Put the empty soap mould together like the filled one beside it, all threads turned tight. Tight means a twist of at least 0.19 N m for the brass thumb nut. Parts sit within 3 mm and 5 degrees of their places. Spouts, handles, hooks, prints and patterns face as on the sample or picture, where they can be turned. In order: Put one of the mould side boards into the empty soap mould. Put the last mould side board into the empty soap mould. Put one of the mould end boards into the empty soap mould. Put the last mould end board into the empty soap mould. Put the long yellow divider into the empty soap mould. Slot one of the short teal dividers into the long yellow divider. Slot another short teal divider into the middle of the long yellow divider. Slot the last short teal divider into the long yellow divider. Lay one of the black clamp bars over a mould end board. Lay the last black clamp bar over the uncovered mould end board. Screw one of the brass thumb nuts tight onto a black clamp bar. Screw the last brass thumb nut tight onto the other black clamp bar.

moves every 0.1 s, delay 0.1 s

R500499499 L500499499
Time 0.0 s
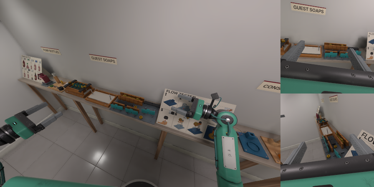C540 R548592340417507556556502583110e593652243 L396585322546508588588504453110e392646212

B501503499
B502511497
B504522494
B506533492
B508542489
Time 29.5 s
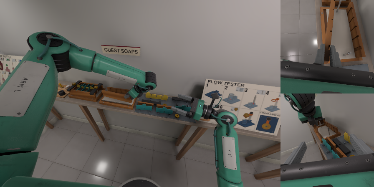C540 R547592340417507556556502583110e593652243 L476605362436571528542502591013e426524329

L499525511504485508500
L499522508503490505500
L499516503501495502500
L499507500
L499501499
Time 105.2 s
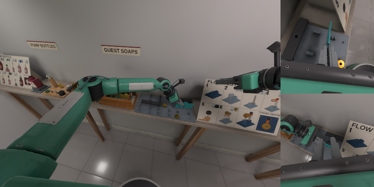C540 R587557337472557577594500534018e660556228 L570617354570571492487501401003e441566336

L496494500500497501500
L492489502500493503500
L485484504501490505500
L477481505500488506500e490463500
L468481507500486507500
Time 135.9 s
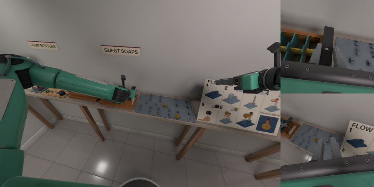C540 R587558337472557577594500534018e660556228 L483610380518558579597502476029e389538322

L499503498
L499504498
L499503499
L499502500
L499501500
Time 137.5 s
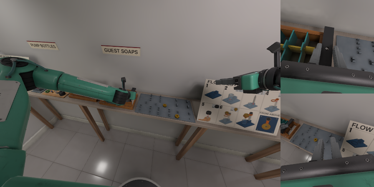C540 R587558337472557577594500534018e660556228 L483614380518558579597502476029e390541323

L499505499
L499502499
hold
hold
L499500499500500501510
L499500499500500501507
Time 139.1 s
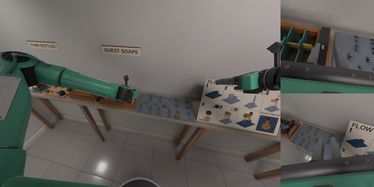C540 R587558337472557577594500534018e660556228 L487612377514567573598503479036e394536324

L542500481482494503500e548491515
L546502483481494502500e551495514
L548505485481494501500e553502513
L549507487481494501500e554510512
L550510489481495501500e553515510
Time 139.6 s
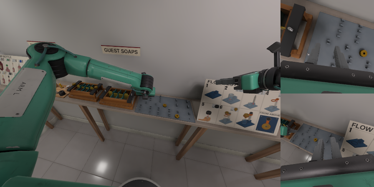C540 R587558337472557577594500534018e660556228 L510613369503588548599502490036e419531331

L551512492481495500500e553521508
L550514495481494500500e554528506
L548517497482494500500
L540519499483495499500
L531520501486496499500
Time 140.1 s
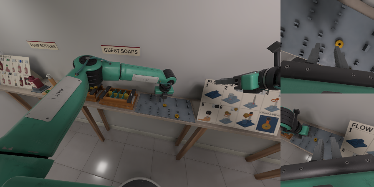C540 R587557337472557577594500534018e660556228 L537621365498599515600502500036e447543334

L519517503490496499500
L509513502493497499500
L502507501
hold
hold
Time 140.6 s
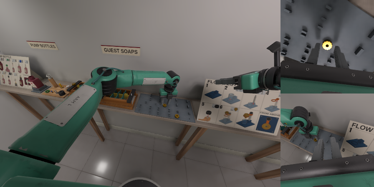C540 R587557337472557577594500534018e660556228 L545628366498600500600502505036e460554333

hold
L499504500
L498510500500500499500
L498510499
L499506499
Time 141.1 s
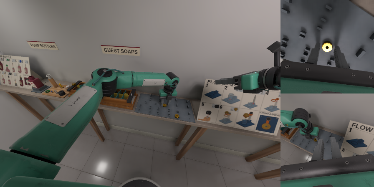C540 R587557337472557577594500534018e660556228 L545631367499600500600501504036e459555333

hold
L499500499
L499499499500500500464
hold
L499499499
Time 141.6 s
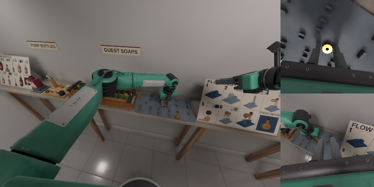C540 R587557337472557577594500534018e660556228 L545632366499600500600501504026e460556333

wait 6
L499498499
hold
hold
hold
L499493499
L499486499
L499483499
L499484499
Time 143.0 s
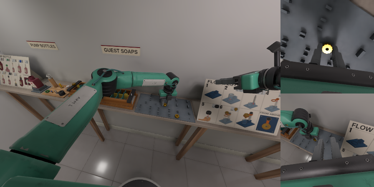C540 R587557337472557577594500534018e660556228 L545630366499600500600501504025e459555333

L499490500
hold
L499499499
hold
L498498499
L496493500500497500500
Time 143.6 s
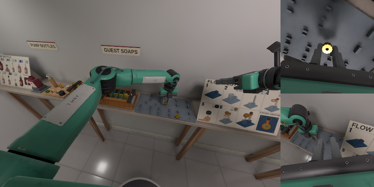C540 R587557337472557577594500534018e660556228 L545626367499600500600501504025e459553333

L492489501500494500500
L483485502500491500500
L473483504500488499500
L462483507500486499500
L454484509500484500500
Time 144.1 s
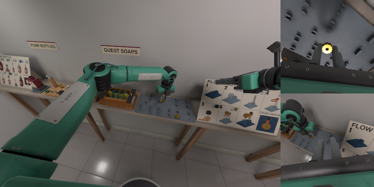C540 R587557337472557577594500534018e660556228 L538621368499600500598501517025e452549334

L450486510500484501500
L448488510500485501500
L447489510500485500500
L448490510500485500500
L448491510499485500500
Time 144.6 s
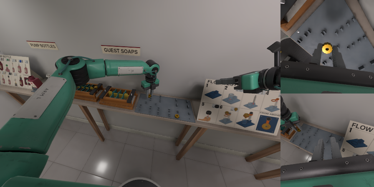C540 R587557337472557577594500534018e660556228 L512614374499600500589501545025e428543335

L447492510499485500500e462493492
L447493510500486500500
L447493510500486500500
L447494510500486500500
L447495510500486501500
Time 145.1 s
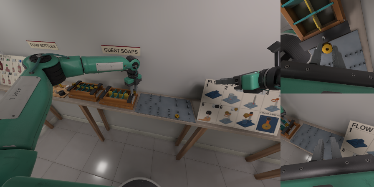C540 R587557337472557577594500534018e660556228 L485610380499600500574501567025e407540330

L447495510500485501500
L447495510500485500500
L448496510500485500500
L447496511500484500500
L447497511500484500500e478499487
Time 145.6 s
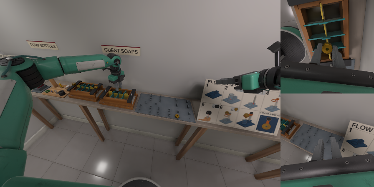C540 R587557337472557577594500534018e660556228 L457608386499600499553501585025e390540323

L448498510500483500500
L455499508500483500500
L464501506500484501500
L478505504501489501500
L492508501501494500500
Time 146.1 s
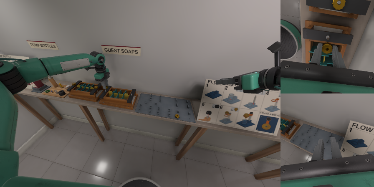C540 R587557337472557577594500534018e661556228 L432608392499600499524501597025e379541316

L498505499500498500500
hold
L500499499
hold
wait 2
L500499499
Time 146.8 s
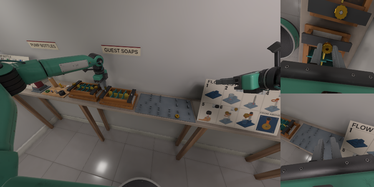C540 R587557337472557577594500534018e660556228 L430610393499600499519501598025e378542316

L501499499
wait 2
L499499499
hold
L499500499
L499502499501500501500
L499504498
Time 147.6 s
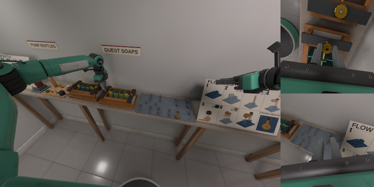C540 R587557337472557577594500534018e660556228 L430611393499600499519501598025e378542316

L499504498500500501500
L499503499500499501500
L499502499
L500501499
L500501499
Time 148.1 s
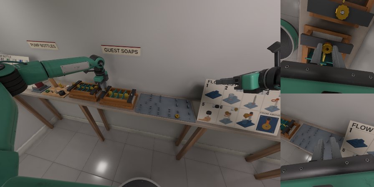C540 R587557337472557577594500534018e660556228 L430613392497600500519501598025e378542316

L500501500
L500501499
hold
L499500498
hold
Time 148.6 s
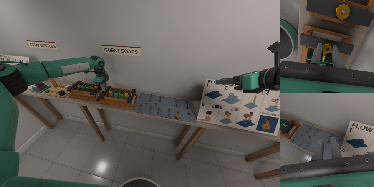C540 R587557337472557577594500534018e660556228 L430614392497600500519501598025e378543316

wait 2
L500501499500501500500
L500503500
L500503500
L499502499
hold
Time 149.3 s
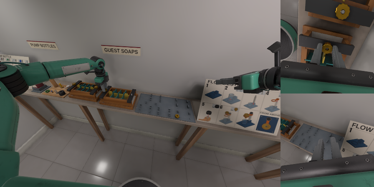C540 R587557337472557577594500534018e660556228 L430615392497600500520501598025e379543317

hold
L500499499500513501500
L500499499500528501500
L500499499499542500500
L499499499498550500500e502502502
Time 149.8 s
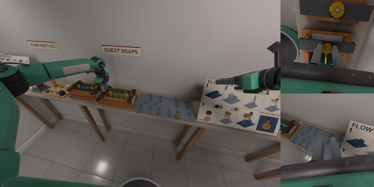C540 R587557337472557577594500534018e660556228 L430615392496600500538501592025e379544317

L499499499498553501500
L499499499499554501500
L499499499498554501500
L499499499498554501500
L499499499498554501500e502501501
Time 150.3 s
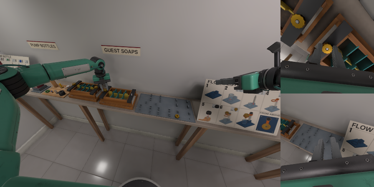C540 R587558337472557577594500534018e660556228 L430616392497600500598503521025e378546317

L499499499499554501500
L499499499498554501500
L499499499498554501500
L498499499499554501500
L498499499499555501500e501502501
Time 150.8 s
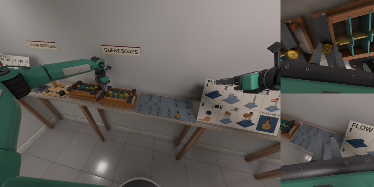C540 R587557337472557577594500534018e660556228 L431616392497600500571502429025e378547317

L498499499498555501500
L498499499498554501500
L498499499498554501500
L498499499498555500500e502499501
L498499499498554500500
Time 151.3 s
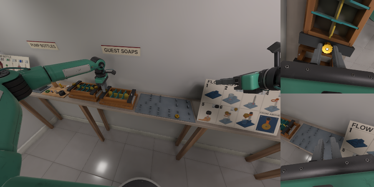C540 R587558337472557577594500534018e660556228 L431616392496600500478499402025e377549317

L498499499498554501500
L498499500499554501500
L498499500499554501500
L498499500498554501500
L498499500498553502500e503501502
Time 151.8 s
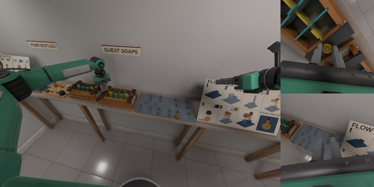C540 R587557337472557577594500534018e660556228 L431615392497600500406498466025e377550317

L498499500499546501500
L498499500500535501500
L498499500500520501500
hold
hold
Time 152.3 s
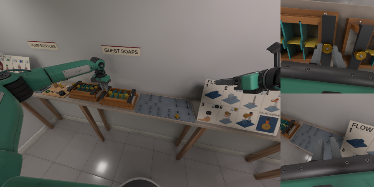C540 R587558337472557577594500534018e660556228 L431616392497600500407497536025e377551317

hold
L499499500500499501510
L499499500500499501508
hold
L500499499501500500500
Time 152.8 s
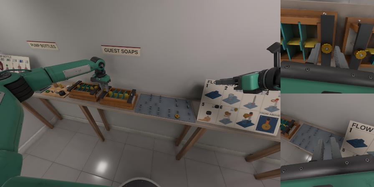C540 R587558337472557577594500534018e660556228 L430616392496600499407497537033e377551317

L500499498501496500500
L499499499501489500500
L499500499501475500500e503497502
L500500499501460499500
L500499499501450499500
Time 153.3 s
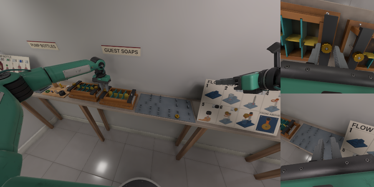C540 R587558337472557577594500534018e660556228 L430616392496600500402496519033e377550317

L499499499501447499500
L500499499501447499500
L500499499502447500500e503497502
L500499499502447500500
L500499499502447499500
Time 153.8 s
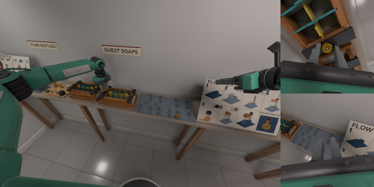C540 R587557337472557577594500534018e660556228 L430616392496600500428497431033e378549317

L499499499502447499500
L499499499501447499500e503496502
L500499499501447500500
L500499499502447500500
L500500499502447500500
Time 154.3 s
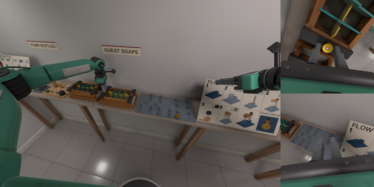C540 R587558337472557577594500534018e660556228 L430616392497600500508500400033e378548317

L499499499502447499500
L499499499502447499500e502497501
L499499499501446499500
L500499499501447500500
L500499499502447500500
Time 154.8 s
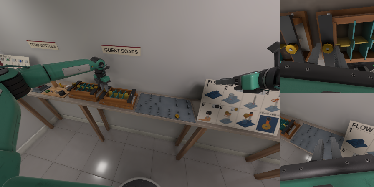C540 R587557337472557577594500534018e660556228 L430616392497600500592503460033e378547317

L500499499502446500500e503495501
L499499499501446499500
L499499499501447499500
L499499499502447500500
L499499499502447500500
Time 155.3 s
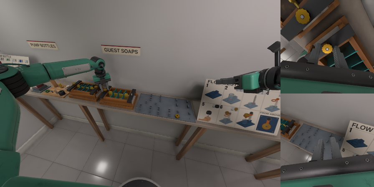C540 R587557337472557577594500534018e660556228 L430616392497600500584503554033e378545317

L500499499501447499500
L500499499501447499500e504495502
L499499499501446500500
L500499499501451500500
L500499499501460500500
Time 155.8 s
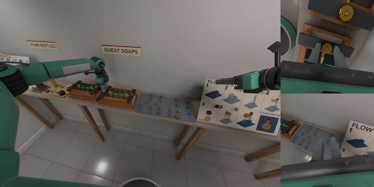C540 R587557337472557577594500534018e660556228 L430616392496600500501500600033e379543317

L500499499501473500500
L500499499501487500500
hold
hold
L499499499500500500491
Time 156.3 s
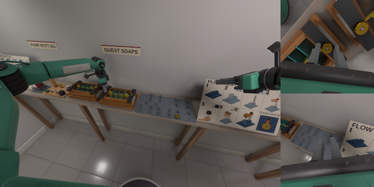C540 R587557337472557577594500534018e660556228 L430616392496600500460498592033e379542317

hold
hold
hold
L499499500500508500500
L499499500500520500500
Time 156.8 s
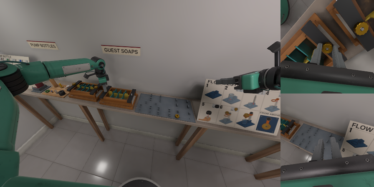C540 R587557337472557577594500534018e660556228 L430616392496600500461499592026e379542317

L499499499499533500500
L499499499499544500500
L499499499499550500500e501501501
L499499499499552500500
L499499499499552501500
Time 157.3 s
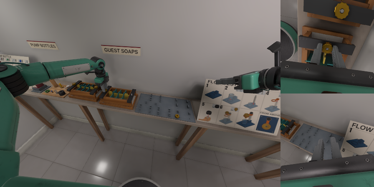C540 R587557337472557577594500534018e660556228 L430616392497600500532501595026e379543317

L499499499499552501500
L499499499499552501500
L499500499498553500500
L499500499498553500500e502503502
L499500499499552501500
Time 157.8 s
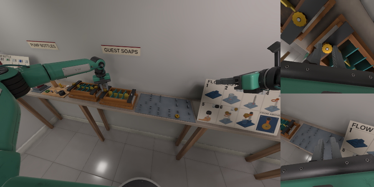C540 R587557337472557577594500534018e660556228 L430616392497600500596503527026e378546317

L499500499499552501500
L499500499499552501500
L499500499499552500500
L499500499498552500500e502500501
L499500499498552501500
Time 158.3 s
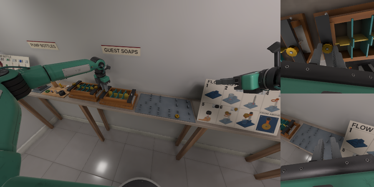C540 R587557337472557577594500534018e660556228 L431616392497600500577502437026e377548317

L499500499499553501500
L499500499499553500500
L499500499499552500500
L499499499499552501500
L499499499499553501500e503501503
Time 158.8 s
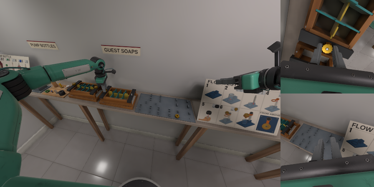C540 R587557337472557577594500534018e660556228 L431616392497600500491500400026e377549317

L499499499498553501500
L499499499498552500500
L499500499498552500500
L499500499499553501500e502502502
L499500499499552501500
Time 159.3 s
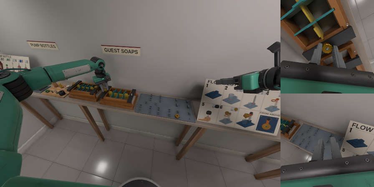C540 R587557337472557577594500534018e660556228 L431616392497600500418497443026e377550317

L499500499498552501500
L499500499498548501500
L499500499499540500500
L499499499500527500500e502500502
L499499499500512500500
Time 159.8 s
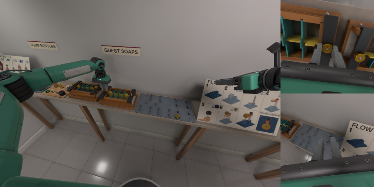C540 R587558337472557577594500534018e660556228 L431616392497600500405497532026e377551317

hold
hold
L499499499500500501507
hold
L499499499500500500500
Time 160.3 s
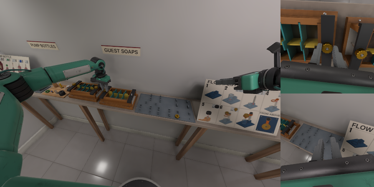C540 R587558337472557577594500534018e660556228 L430616392496600500407497538033e377551317

hold
L499500500500499500500
L500500500500492500500
L500499499501483500500
L500499499501468500500
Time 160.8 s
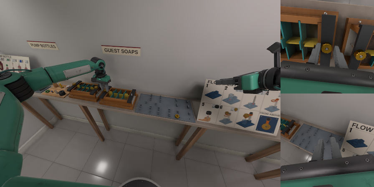C540 R587558337472557577594500534018e660556228 L430616393496600499405497530033e377551317

L499499499502454499500e502496501
L500499499502448499500
L500498499501447499500
L500499499501447500500
L499500499501447500500
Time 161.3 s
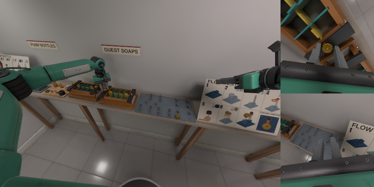C540 R587557337472557577594500534018e660556228 L430615393497600500415497447033e377549317

L499499499502446500500
L499499499502447499500
L500499499502447499500e502495501
L500499499502447499500
L500498499502446500500
